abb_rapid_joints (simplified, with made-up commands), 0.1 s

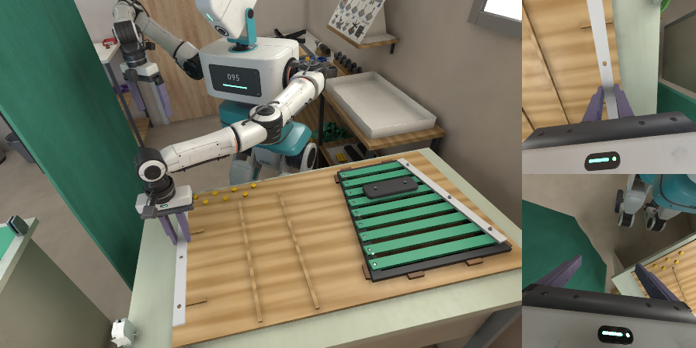R joints -11 130 39 124 -45 85 -130, 311 -250 266, 0 0 -100, 0 100 0, 128. L joints 90 3 -84 37 -95 93 73, 623 92 90, 0 0 -100, 64 -77 0, 25. Torso joints 260. Base. Camera 928 592 724, -64 -43 -64, -49 87 -10
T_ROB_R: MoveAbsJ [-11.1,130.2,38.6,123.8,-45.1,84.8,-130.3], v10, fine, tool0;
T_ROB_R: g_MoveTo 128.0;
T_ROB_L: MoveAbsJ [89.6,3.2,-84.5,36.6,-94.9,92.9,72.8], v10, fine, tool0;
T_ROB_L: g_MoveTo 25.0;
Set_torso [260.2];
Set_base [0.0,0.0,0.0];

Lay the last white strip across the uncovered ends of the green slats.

T_ROB_R: MoveAbsJ [-11.1,130.3,38.7,123.8,-45.0,84.8,-130.2], v10, fine, tool0;
T_ROB_L: MoveAbsJ [89.6,14.0,-83.8,54.5,-94.0,94.9,79.4], v800, fine, tool0;
T_ROB_L: g_MoveTo 0.0;
Set_base [0.0,0.1,0.0];
